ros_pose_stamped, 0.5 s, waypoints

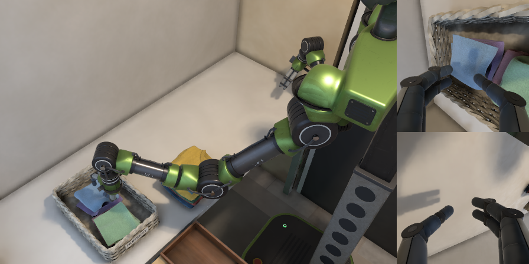R 429 -373 937, 22 48 -85, -25 87 43, 30, tips 0 -24 146, 12 23 147, -12 23 147. L 625 579 944, 59 -2 -81, -80 10 -59, 35, tips 0 26 146, 12 -25 147, -12 -25 146. Base. Camera -140 978 2050, 44 -54 -72, -77 -64 1
right_pose: {position: {x: 0.4290, y: -0.3730, z: 0.9369}, orientation: {x: -0.097, y: 0.956, z: 0.239, w: 0.141}}
right_gripper: {position: 0.0298}
right_thumb: {thumb_x: 0.0000, thumb_y: -0.0241, thumb_z: 0.1457}
right_index: {index_x: 0.0115, index_y: 0.0228, index_z: 0.1465}
right_middle: {middle_x: -0.0115, middle_y: 0.0229, middle_z: 0.1467}
left_pose: {position: {x: 0.6246, y: 0.5786, z: 0.9442}, orientation: {x: -0.637, y: 0.706, z: -0.214, w: 0.224}}
left_gripper: {position: 0.0345}
left_thumb: {thumb_x: 0.0000, thumb_y: 0.0264, thumb_z: 0.1457}
left_index: {index_x: 0.0115, index_y: -0.0250, index_z: 0.1468}
left_middle: {middle_x: -0.0115, middle_y: -0.0254, middle_z: 0.1465}
base: {forward: 0.0000, left: 0.0000, turn_left: 0.000}

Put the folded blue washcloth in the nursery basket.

right_pose: {position: {x: 0.4289, y: -0.3732, z: 0.9395}, orientation: {x: -0.097, y: 0.956, z: 0.239, w: 0.141}}
right_gripper: {position: 0.0299}
right_index: {index_x: 0.0115, index_y: 0.0229, index_z: 0.1465}
right_middle: {middle_x: -0.0115, middle_y: 0.0234, middle_z: 0.1467}
left_pose: {position: {x: 0.6523, y: 0.5743, z: 0.9941}, orientation: {x: -0.634, y: 0.676, z: -0.270, w: 0.262}}
left_gripper: {position: 0.0346}
left_thumb: {thumb_x: 0.0000, thumb_y: 0.0261, thumb_z: 0.1457}
left_index: {index_x: 0.0115, index_y: -0.0251, index_z: 0.1467}
left_middle: {middle_x: -0.0115, middle_y: -0.0255, middle_z: 0.1464}
base: {forward: 0.0000, left: -0.0001, turn_left: 0.000}
